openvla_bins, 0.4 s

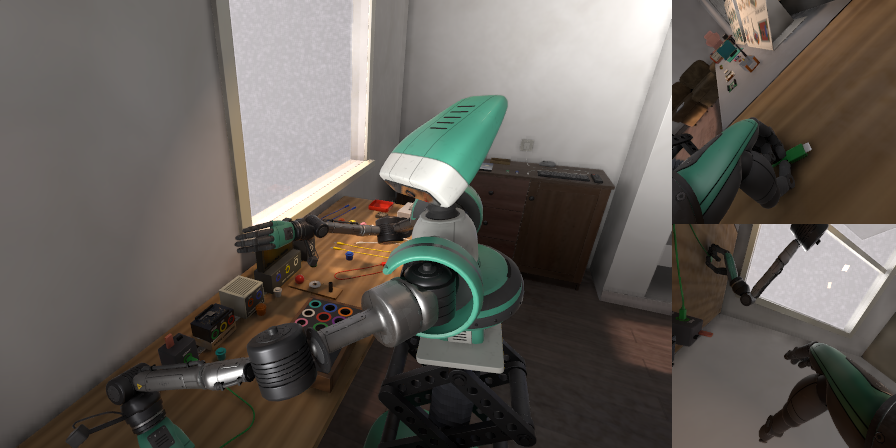R -248 59 1010, -99 15 -1, 2 7 -100, 96, tips 15 -12 123, 21 106 124, 4 106 125, -13 107 122, -28 104 102. L -317 511 696, -1 92 38, -78 -25 57, 0, tips 18 -36 106, 19 -54 107, 7 -44 74, -10 -40 66, -21 -39 59. Base. Camera 746, 0 -91 -41

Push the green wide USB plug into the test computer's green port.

128 128 128 128 128 128 255 128 128 128 128 128 128 128 128 128 128 128 128 128 128 128 128 111 122 128 130 129 0 129 122 124 129 133 124 128 128 126 128 128 126 128 128 125 128 128 128
